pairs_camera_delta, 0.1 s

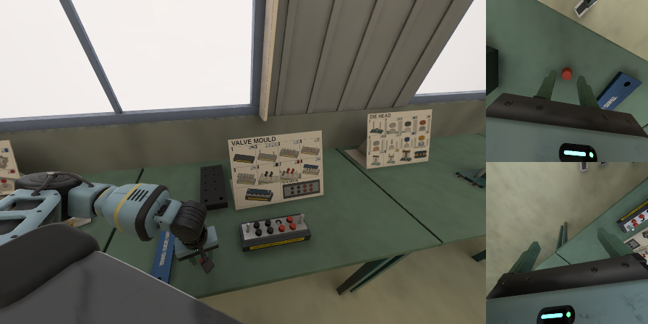R 466 125 158, 0 79 62, -94 -21 27, 110. L -131 306 518, -1 79 61, -94 20 -28, 41. Base. Head 20 38. Camera 598, 0 -79 -61

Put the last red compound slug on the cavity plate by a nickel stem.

R: position x=+0 y=+0 z=+0 | L: position x=+0 y=+11 z=+7 rotation rx=+0.1 ry=+0.6 rz=-0.1 | base forward=+0 left=+0 turn_left=+0.0
